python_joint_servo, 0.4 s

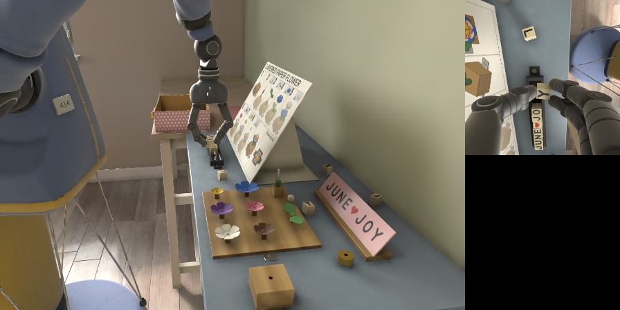R joints 131 11 -115 127 -53 23 21, 517 73 891, 0 0 -100, -100 -6 0, 18, tips 0 -20 177, 15 20 178, -15 20 178. Torso joints 500. Camera 590 -907 1235, -1 93 -38, 100 1 0
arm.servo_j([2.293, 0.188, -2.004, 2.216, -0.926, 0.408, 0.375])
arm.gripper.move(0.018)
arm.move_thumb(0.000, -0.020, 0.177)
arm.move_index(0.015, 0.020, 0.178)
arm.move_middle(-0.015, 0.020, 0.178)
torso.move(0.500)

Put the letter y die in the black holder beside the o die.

arm.servo_j([2.275, 0.093, -2.005, 2.136, -0.898, 0.408, 0.239])
arm.gripper.move(0.003)
arm.move_thumb(0.000, -0.015, 0.175)
arm.move_index(0.015, 0.016, 0.177)
arm.move_middle(-0.015, 0.016, 0.177)
